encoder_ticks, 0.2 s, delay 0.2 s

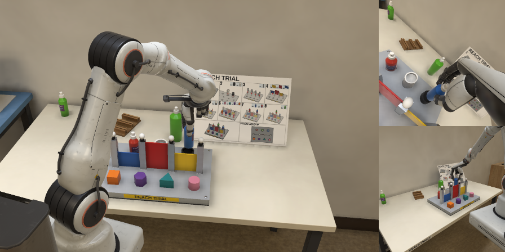R joints 18 22 105 38 38 -87, 674 -89 932, 0 1 -100, 92 38 1, 30, tips 22 40 176, 35 90 178, 9 91 178, -15 61 79, -31 59 72. Torso joints 505. Base. Camera -462 -430 1736, 80 24 -56, 30 -95 2
2253,2301,3238,2483,2475,1062,30,22,40,176,35,90,178,9,91,178,-15,61,79,-31,59,72,505,0,0,2048

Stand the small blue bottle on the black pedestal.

2251,2312,3245,2507,2455,1045,15,25,72,165,32,74,173,8,74,171,-15,61,79,-30,59,72,505,0,0,2048
